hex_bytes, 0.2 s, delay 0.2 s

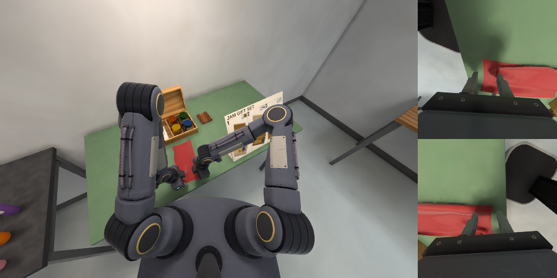R -59 753 281, -21 98 -4, 40 4 -91, 43. L -135 753 249, 28 95 17, -40 -4 92, 43. Base. Head 0 55. Camera 788, 0 82 57, 100 0 0

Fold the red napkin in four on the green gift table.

80F8028468047FE7FE9BA8187FE83F7F77F58089C4800800800800800
